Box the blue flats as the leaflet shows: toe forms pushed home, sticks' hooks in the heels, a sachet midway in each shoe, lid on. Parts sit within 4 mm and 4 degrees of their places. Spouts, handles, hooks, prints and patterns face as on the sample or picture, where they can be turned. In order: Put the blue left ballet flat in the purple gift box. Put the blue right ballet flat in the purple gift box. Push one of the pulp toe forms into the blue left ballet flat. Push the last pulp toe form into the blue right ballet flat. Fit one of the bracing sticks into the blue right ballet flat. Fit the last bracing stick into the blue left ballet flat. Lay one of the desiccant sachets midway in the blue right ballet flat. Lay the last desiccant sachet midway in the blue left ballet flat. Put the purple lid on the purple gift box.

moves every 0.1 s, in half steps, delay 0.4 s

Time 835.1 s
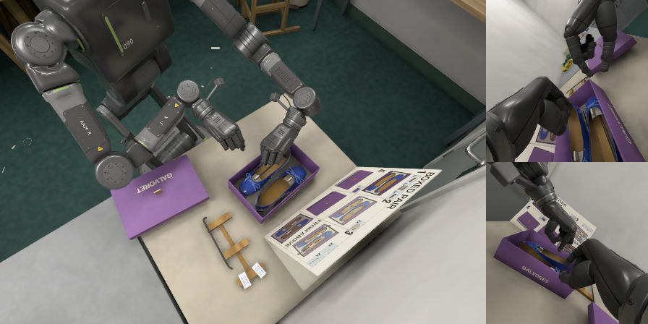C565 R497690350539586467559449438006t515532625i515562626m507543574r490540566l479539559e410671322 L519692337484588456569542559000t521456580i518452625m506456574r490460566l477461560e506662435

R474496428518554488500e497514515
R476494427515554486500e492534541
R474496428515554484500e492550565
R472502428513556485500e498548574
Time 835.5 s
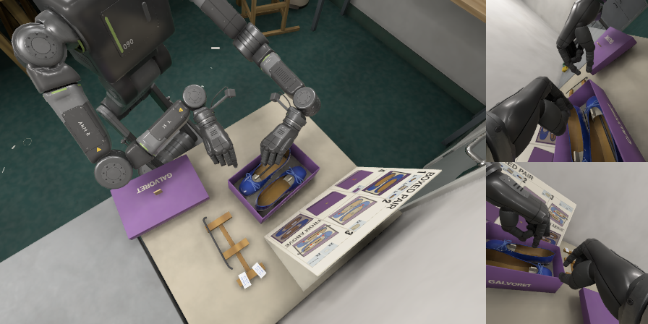C565 R492690335532589466530457415006t515532625i515562626m507543574r490540566l479539559e409673324 L519692337484588456569542559000t521456580i518452625m506456574r490460566l477461560e506662435

R473506430511556485500e508534564
R475512432509554484500e515520550
R476520434508554482500e516512537
R478528437506554480500e518504525
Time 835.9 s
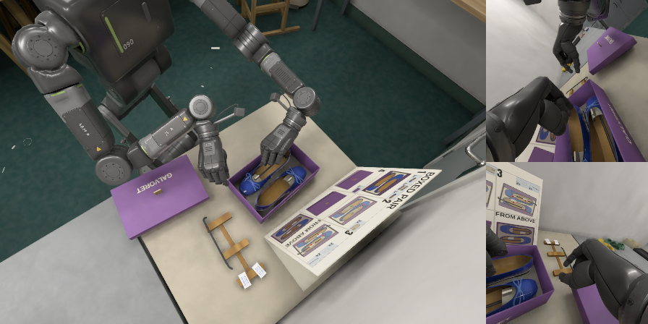C565 R487689320527590467492468406006t515532625i515562626m507543574r490540566l479539559e408680331 L519692337484589456569541559000t521456580i518452625m506456574r490460566l477461560e506662435

R477536440504556479500
R480540443502554479500
R480542445502552479500
R482538453500546482500
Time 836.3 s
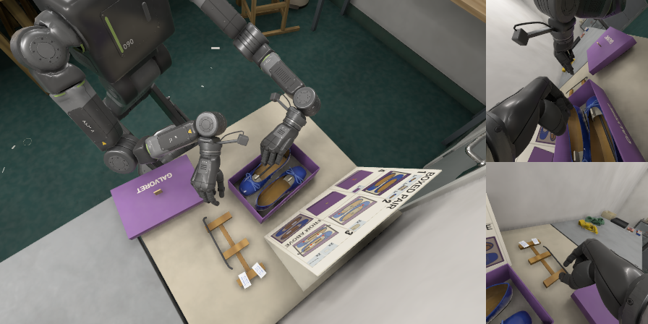C565 R482692306524590464453478414006t515532625i515562626m507543574r490540566l479539559e410685341 L519692337484589456569542559000t521456580i518452625m506456574r490460566l477461560e506662435

R485530460501540484500
R490520473499528488500
R492512483500518492500
R494506493
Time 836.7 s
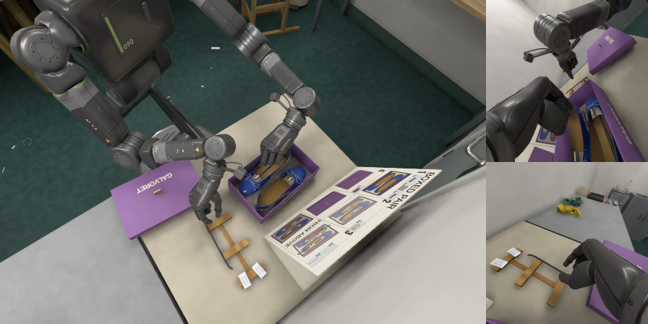C565 R478700294522588458422490438006t515532625i515562626m507543574r490540566l479539559e414684345 L519692337484589456569542559000t521456580i518452625m506456574r490460566l477461560e506662435

R497500497500504498500
hold
R498498500
hold
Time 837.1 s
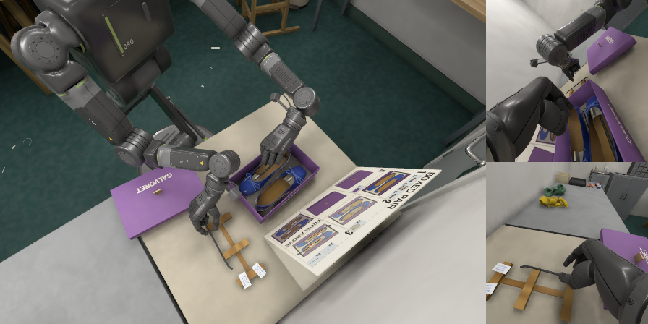C565 R476706287520586453410497456006t515532625i515562626m507543574r490540566l479539559e417683346 L519692337484589456569542559000t521456580i518452625m506456574r490460566l477461560e506662435

hold
R498506502
R498516502502500502500
R498530500
R500536498
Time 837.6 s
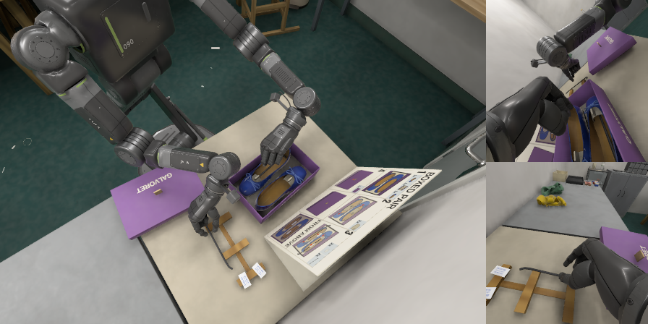C565 R475706287520586453409498458006t515532625i515562626m507543574r490540566l479539559e417683346 L519692337484589456569542559000t521456580i518452625m506456574r490460566l477461560e506662435

R500536498
R500530498t500505500i500495500
R500522498t500507500i501493500e499498494
R500516498i501493500
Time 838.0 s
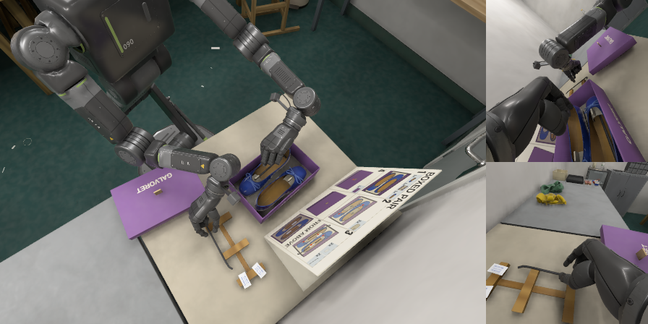C565 R475710287519586454409498458006t515532625i515562626m507543574r490540566l479539559e417683347 L519692337484589456569542559000t521456580i518452625m506456574r490460566l477461560e506662435

R498508498t500506499i501492499
R498502500i501495499
Rt500506498i501493498m500500499r500500499l500500499
Rm500500497r500500497l500500498
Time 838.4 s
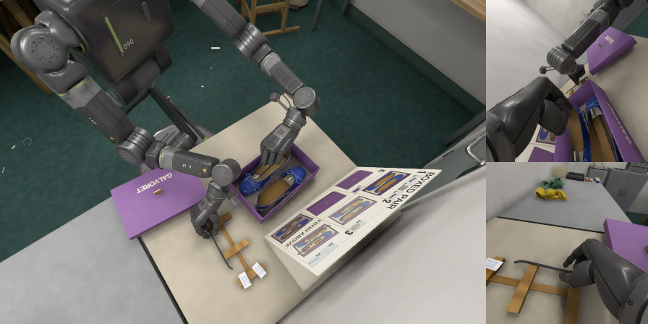C565 R476716286519587454409498458001t515535625i516558626m506543574r490540566l479539559e417684347 L519692337484589456569542559000t521456580i518452625m506456574r490460566l477461560e506662435

Rl501500497
Rm500500497r500500497
Rm500500497r500500497l501501498
hold
Rm500500497r500501498l500501498
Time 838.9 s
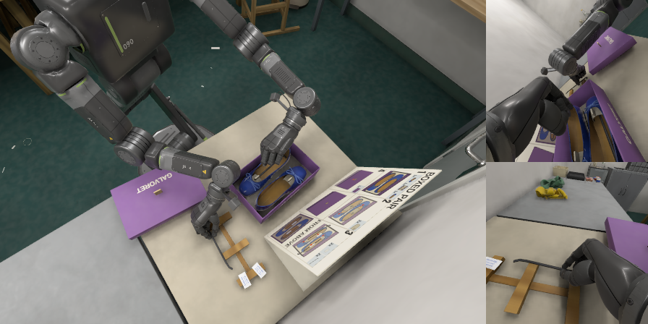C565 R476718286520586454409498458000t515538625i516554626m507543573r490540565l479539558e417684347 L519692337484589456569542559000t521456580i518452625m506456574r490460566l477461560e506662435

R498492500 L500492500500498502500
R498478500 L506486499499492506500
R502462502500496500500 L513474495498484511500
R507446505498486502500 L521464493497476515500
R512442510497472507500 L529452492496468519500
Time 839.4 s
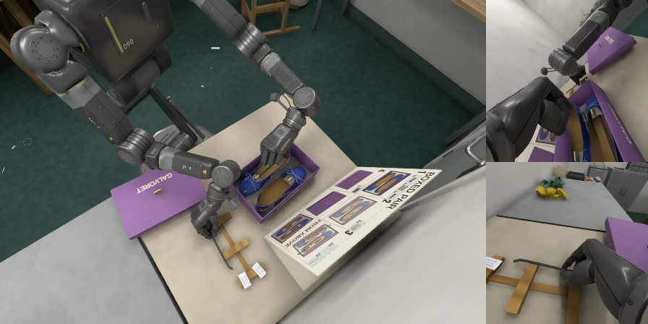C565 R476718286519587454409498458000t515538625i516554626m507544568r490541561l479540555e417684347 L519692337484589456569542559000t521456580i518452625m506456574r490460566l477461560e506662435

R517442513498458509500 L535444490495460524500
R524446515498448511500 L535442490493458524500
R528446516496444511500 L530448489491462522500
R530448518496442511500e471498467 L525458491491470516500
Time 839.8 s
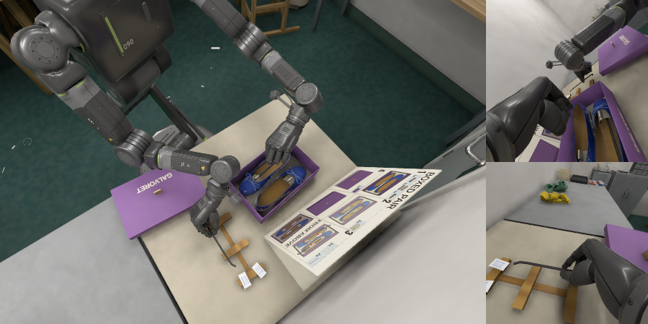C565 R477710286521587455412497452000t515538625i516554626m507543567r490541560l479540554e416683346 L522686335483587453557548567000t521456580i518452625m506456574r490460566l477461560e507663436

R530452518496442509500e472496465 L517470494494480511500
R533458520496442509500e474494467 L508482498495488507500
R538466523494442510500e478494472 L504490499
R542476524493442508500e478492472
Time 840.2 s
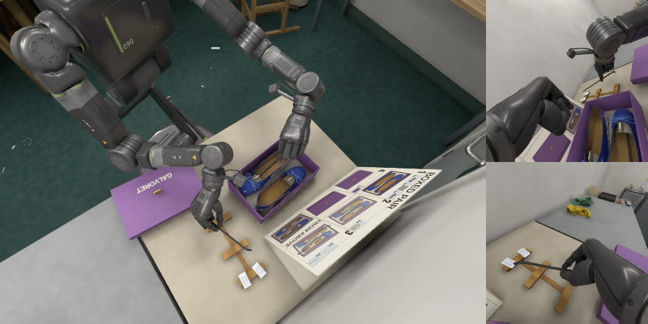C565 R482699289530588462435490424000t515538625i516554626m507543567r490541560l479540554e412684342 L529675333483581444529558576000t521456580i518452625m506456574r490460566l477461560e507664440

R546486525493442506500 L498496500500498500500
R549492526491442506500
R549494530491440506500
R549496530491442504500
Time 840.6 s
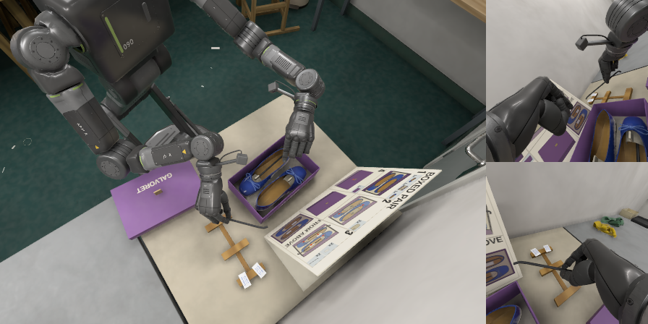C565 R490692294537589473472483406000t515538625i516554626m507543567r490541560l479540554e406683336 L531672332484579441520561576000t521456580i518452625m506456574r490460566l477461560e507665441

R549498528490442502500
R549500528490442502500t502505499r500501499e489478466
R549500526490442502500
R544506525487450507500
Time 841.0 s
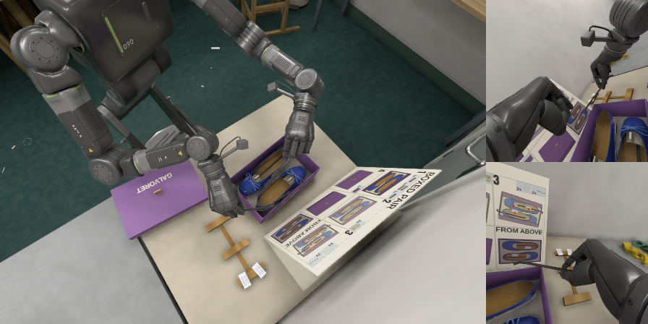C565 R500690300541590484513477403000t515538625i516554626m507543567r490541560l479540554e403681331 L531672332484579441520561577000t521456580i518452625m506456574r490460566l477461560e506665442

R538522525485464514500
R527528519483480516500
R515524513486492513500
R506516507491498508500
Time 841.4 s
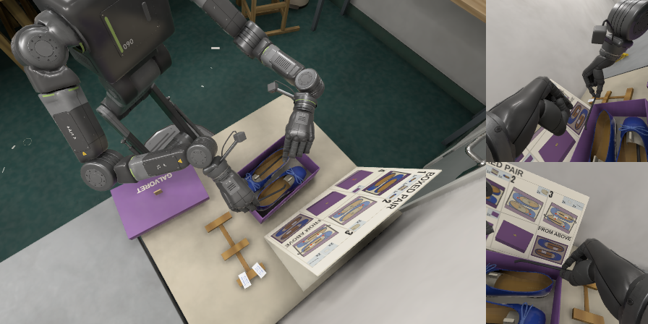C565 R511691306543590495550471418000t516538625i516554626m507543567r490542560l479540554e401677324 L531672332484579441520561577000t521456580i518452625m506456574r490460566l477461560e506665442

R501508506495500505500
hold
hold
Rt500506498
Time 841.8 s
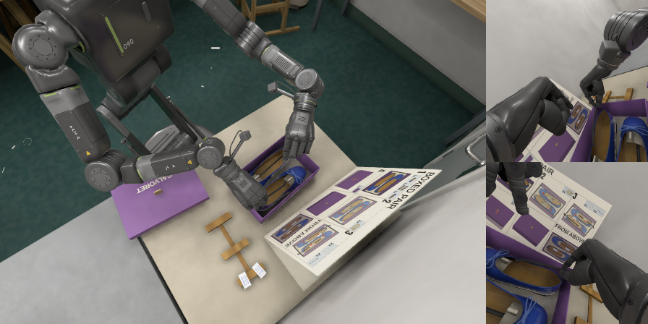C565 R515696309535593490563469429000t516538625i516554626m507543567r490542560l479540554e405675323 L531672332484579441520561577000t521456580i518452625m506456574r490460566l477461560e506665442

hold
hold
R500500500505498503500
R500504500509498504500
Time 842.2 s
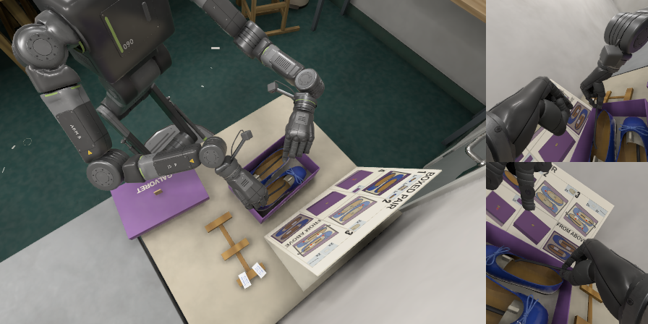C565 R515697309533594489564469429000t516538625i516554626m507543567r490542560l479540554e406675324 L531672332484579441520561577000t521456580i518452625m506456574r490460566l477461560e506665442

R502514502505498505500
R506524509499498506500
R514530515
R518526519498500502500
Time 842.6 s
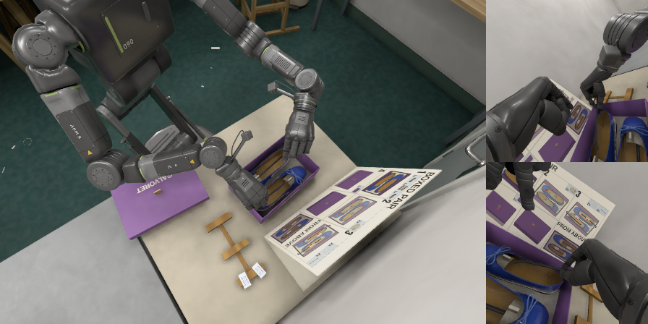C565 R516698309532594491565471429000t515538625i516554626m507543567r490542560l479540554e406675324 L531672332484579441520561577000t521456580i518452625m506456574r490460566l477461560e506665442

R519522521500500498500
R519516521503500495500
R516516517507500492500
R516514515509500492500e506504509
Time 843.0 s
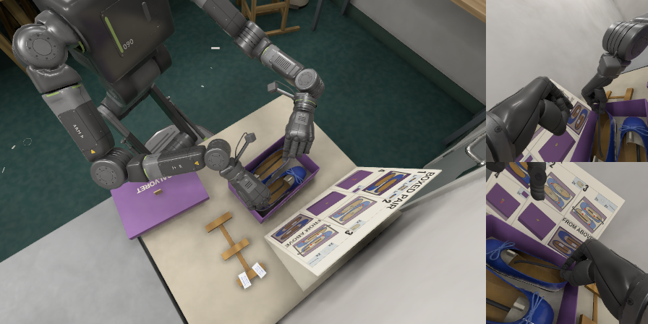C565 R518703311529595492566474430000t515538625i516554626m507543567r490542560l479540554e408675325 L531672332484579441520561577000t521456580i518452625m506456574r490460566l477461560e506665442

R514512515507500492500e506502507
R513506514505500493500
R511504512503500495500
R511504512503500495500
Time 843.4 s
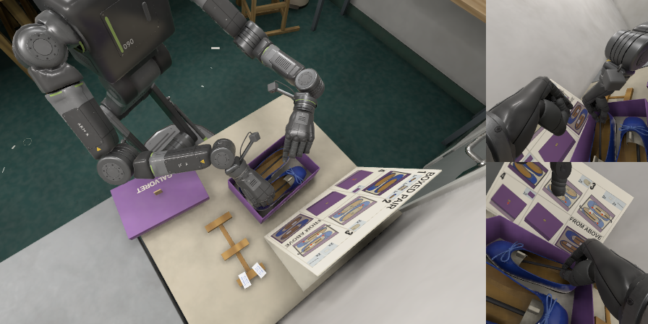C565 R522707314532595495565474429000t515538625i516554626m507543567r490542560l479540554e411676329 L531672332484579441520561577000t521456580i518452625m506456574r490460566l477461560e506665442

R510504510505500495500
R508506509505502495500
R506506509505500493500
R506508509505500493500
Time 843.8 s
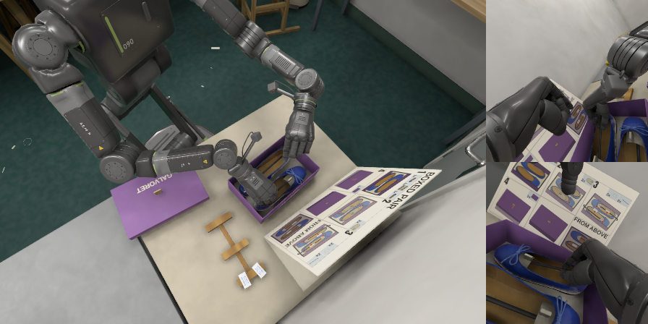C565 R525709317536593498564474428000t515538625i516554626m507543567r490542560l479540554e412677330 L531672332484579441520561577000t521456580i518452625m506456574r490460566l477461560e506665442

hold
hold
hold
R498498502502508500500
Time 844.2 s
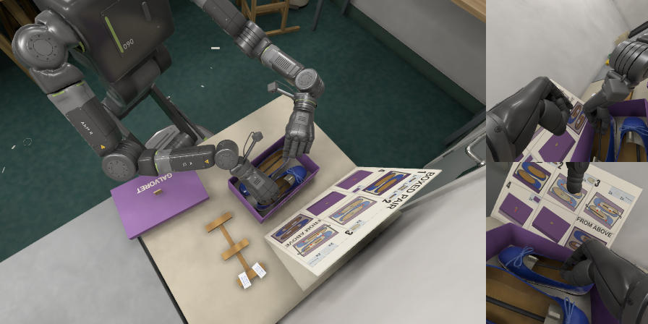C565 R527710319539592501563474427000t515538625i516554626m507543567r490542560l479540554e413678332 L531672332484579441520561577000t521456580i518452625m506456574r490460566l477461560e506665442

R497498503502514500500
R497498503500512500500
hold
R498496500500504500500
R498498500500502500500
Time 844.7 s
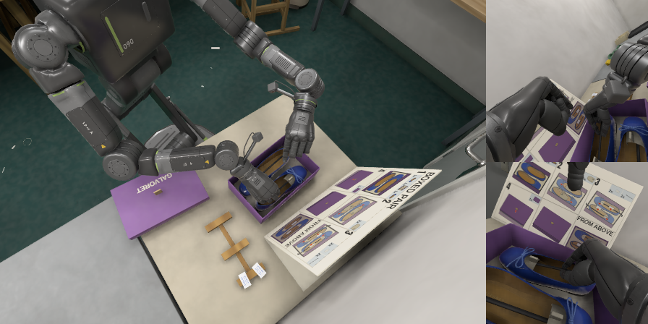C565 R527711319541591502561474425000t515538625i516554626m507543567r490542560l479540554e413679333 L531672332484579441520561577000t521456580i518452625m506456574r490460566l477461560e506665442

hold
hold
hold
R498496500t500503499i500497499
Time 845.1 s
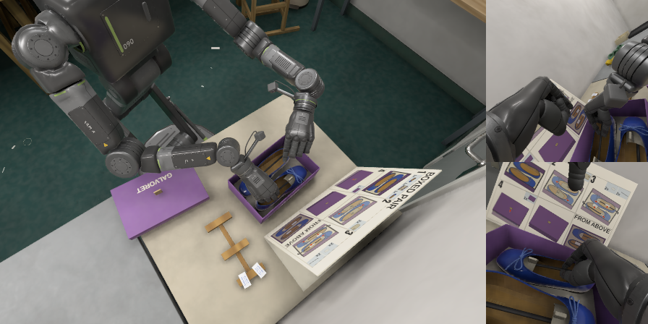C565 R527711319540591499557474422000t515538625i516554626m507543567r490542560l479540554e414679335 L531672332484579441520561577000t521456580i518452625m506456574r490460566l477461560e506665442

R500494500t499500500i500499500
Rt500499500i500501500
Rt500498500i500501500
Rt501498500i500502500
R498496500t500498499i499506500
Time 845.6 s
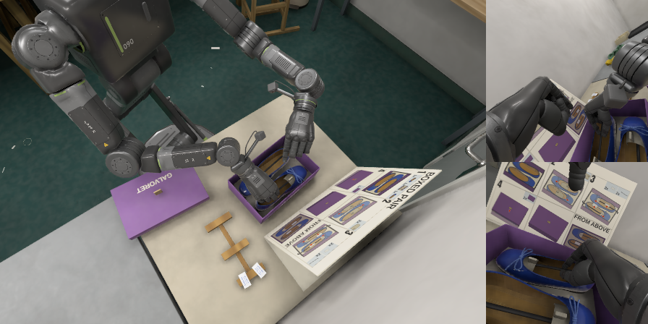C565 R527711320540591499557474422000t515538625i516555626m507543567r490542560l479540554e414680336 L531672332484579441520561577000t521456580i518452625m506456574r490460566l477461560e506665442

R498486500t501497499i499509499m500500503r500500502l500500502
R498476500i499510498m500500505
R498462500t500499500i500504498m500500505
R498452502t500501500i500501500m500500502r500500502l500500502
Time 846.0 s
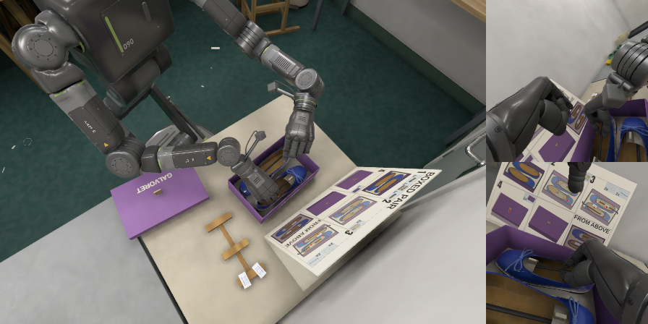C565 R527711319540591499557474422000t515535625i516554626m507543567r490542560l479540554e414679335 L531672332484579441520561577000t521456580i518452625m506456574r490460566l477461560e506665442

R498440502i500498501m500500502
R498432500r500500502l500500502e510482481
R498440500t500501500r500500502e510484481
R498458500e508488488
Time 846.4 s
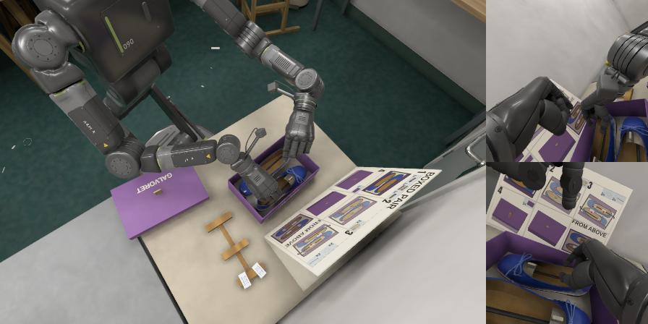C565 R527705319541591499557474422005t515533624i516561625m507543572r490542562l479540556e414679335 L531672332484579441520561577000t521456580i518452625m506456574r490460566l477461560e506665442

R498478500r500499501l500499501
R498486500r500499501
hold
Rr500499501l501500501
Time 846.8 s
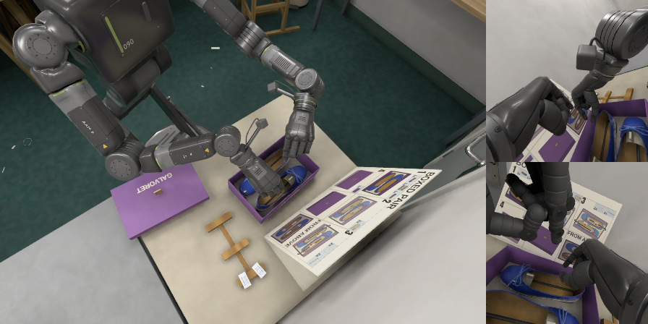C565 R527694320541591499557474422002t515534624i516559626m507543574r490542564l478540558e416676332 L531672332484579441520561577000t521456580i518452625m506456574r490460566l477461560e506665442

hold
hold
Rt500499500i500502500m500500501
Rt499489502i500514502m499501510
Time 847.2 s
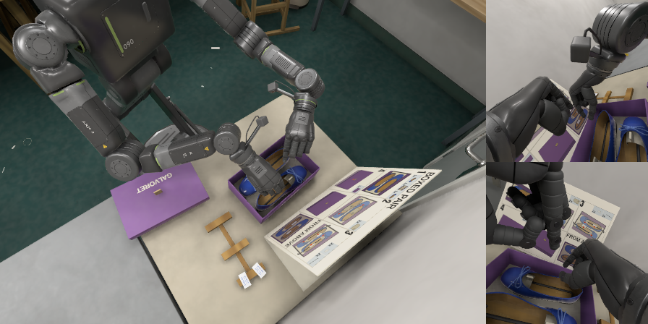C565 R527692319540591499557474422002t515534624i516559626m507543574r490540566l479539560e417675331 L531672332484579441520561577000t521456580i518452625m506456574r490460566l477461560e507665442

Rt499473503i501528503m498514535
Rt500463501i503534501m497542548
Rt501464497i506530497m498557539
Ri506520496m502549518
Ri505512497m503527502
Ri503507498m502511499
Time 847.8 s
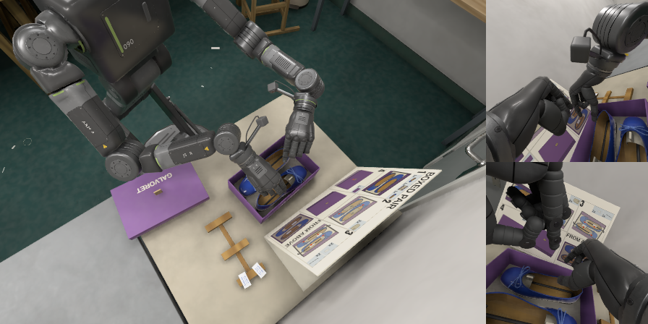C565 R527692319540591499557474422031t514517627i516580629m505548597r490540566l479539560e417675331 L531672332484579441520561577000t521456580i518452625m506456574r490460566l477461560e506665442

hold
hold
R493498487t500509501i500495501m500493500
R488498472500502502500t500515501i500489501m500488500
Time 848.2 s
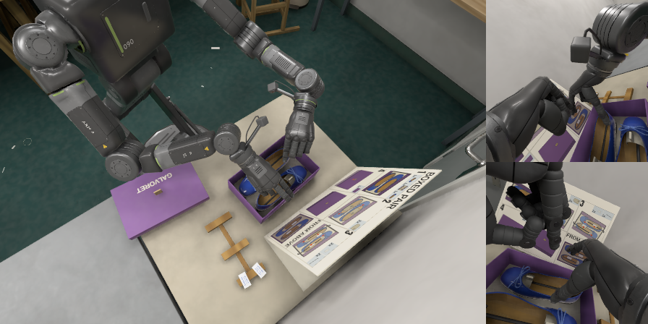C565 R527692319540591499557474422096t515489623i523605625m506604626r490540566l479539560e417675331 L531672332484579441520561577000t521456580i518452625m506456574r490460566l477461560e506665442

R478498447501504506500t500515501i500488501m500488500
R472496428504504509500t500512500i500489500m500488500
R465496403504506511500t499512500i500489500m500488500
R460496392505506513500t499507500i500489500m500488500e484468452
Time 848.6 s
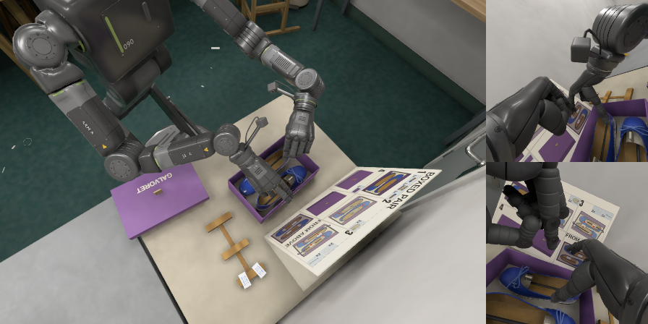C565 R526692318540592499557474422095t515493624i524603625m506603625r490540566l479539560e416675331 L531672332484579441520561577000t521456580i518452625m506456574r490460566l477461560e506665442

R456496383505508513500t500506500i500490500m500495500e483464450
R456496383505508513500t500503500i500496500m500495500
R457506384505508513500m500498500
R459516386505508515500t501515498i500494499m500491498r500500498l500500498
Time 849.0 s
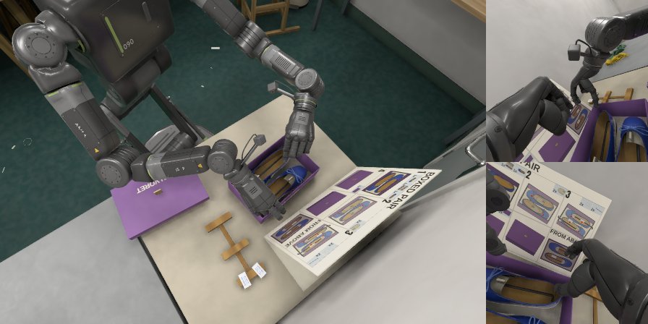C565 R521692302534594500555480419063t515509624i523587626m506587625r490540566l479539560e414672325 L531672332484579441520561577000t521456580i518452625m506456574r490460566l477461560e506665442

R460530390505508515500t500503500i500498500m500498500r499500500l500499500
R462542398505508513500t501514498i500492499m500493499r500500498l500500498
R467546411504506511500t500493501i500502500m500503501r500500501l500500501
R472544426504506509500
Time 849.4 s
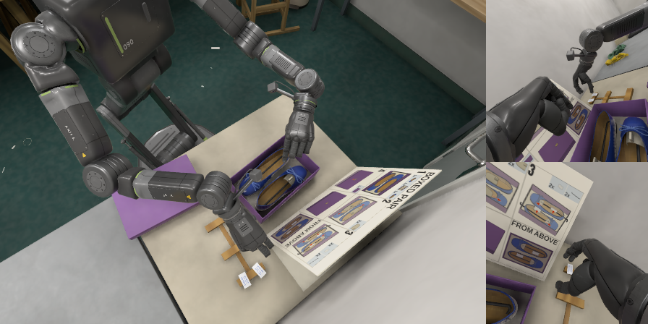C565 R512693278525597502553489416052t515514624i523581626m506581625r490540566l479539560e411665316 L531672332484579441520561577000t521456580i518452625m506456574r490460566l477461560e507665442

R481532451502504508500
R488520472
R495508487500502502500
R496502493
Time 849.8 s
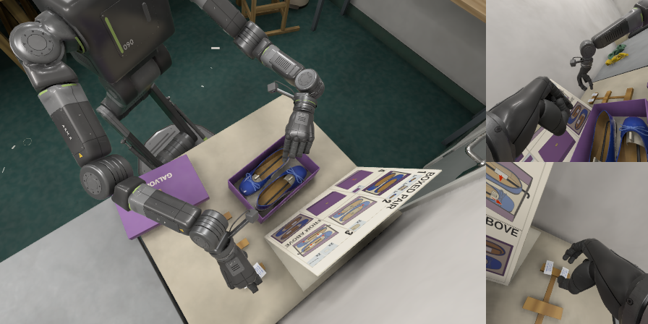C565 R504702258516599506549497413040t515521624i524576625m506577625r490540565l479539559e413659312 L531672332484579441520561577000t521456580i518452625m506456574r490460566l477461560e507665442

R498498498
hold
hold
hold
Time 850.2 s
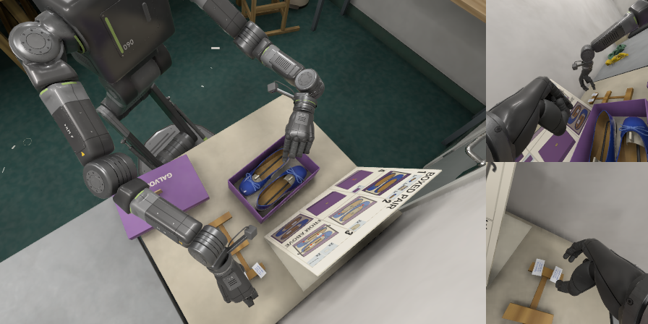C565 R502706251513599507548500412050t515515625i523579625m506579625r490540566l479539560e417656312 L531672332484579441520561577000t521456580i518452625m506456574r490460566l477461560e507665442

hold
R499496504
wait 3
R499506504
R497516507
R498528509
R500534508498498500500
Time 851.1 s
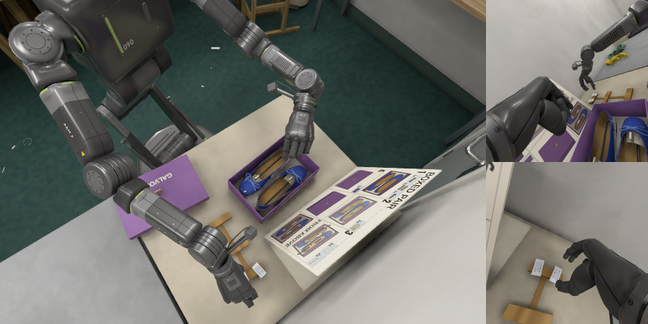C565 R502706251513599507547500412050t515515625i523579625m506579625r490540566l479539560e417655312 L531672332484579441520561577000t521456580i518452625m506456574r490460566l477461560e507665442

R501534506
R501530506
R498522502
R498516502
